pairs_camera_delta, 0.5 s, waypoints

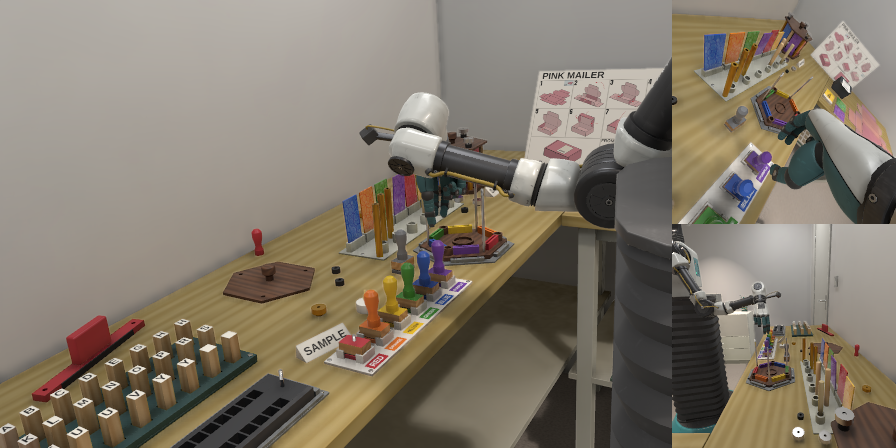R 183 -18 1262, 9 94 32, 38 -33 87, 40, tips 14 19 124, 23 74 125, 6 74 125, -10 40 66, -21 40 59. Base. Camera 546, -10 -94 -32

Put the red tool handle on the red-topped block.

position x=+0 y=+0 z=+0 rotation rx=+0.0 ry=+0.0 rz=+0.1 grip=+1 thumb thumb_x=+0 thumb_y=+0 thumb_z=+0 index index_x=+0 index_y=+0 index_z=+0 middle middle_x=+0 middle_y=+0 middle_z=+0 little little_x=-1 little_y=+0 little_z=-1 | base forward=-5 left=-34 turn_left=+5.1
